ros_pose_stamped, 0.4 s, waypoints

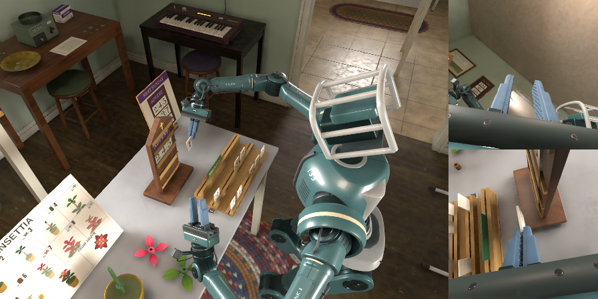R 597 -175 939, 8 57 -82, 99 -14 -1, 3. L 431 222 1086, 24 -58 78, -82 30 48, 30. Base. Camera 212 730 1893, 18 -66 -73, -97 -26 0
right_pose: {position: {x: 0.5971, y: -0.1752, z: 0.9389}, orientation: {x: -0.721, y: -0.622, z: -0.227, w: 0.202}}
right_gripper: {position: 0.0027}
left_pose: {position: {x: 0.4308, y: 0.2223, z: 1.0859}, orientation: {x: 0.328, y: -0.049, z: 0.492, w: 0.805}}
left_gripper: {position: 0.0300}
base: {forward: 0.0000, left: 0.0000, turn_left: 0.000}

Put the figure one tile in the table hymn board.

right_pose: {position: {x: 0.6274, y: -0.1807, z: 0.9387}, orientation: {x: -0.722, y: -0.623, z: -0.225, w: 0.197}}
right_gripper: {position: 0.0000}
left_pose: {position: {x: 0.4307, y: 0.2224, z: 1.0857}, orientation: {x: 0.328, y: -0.050, z: 0.492, w: 0.805}}
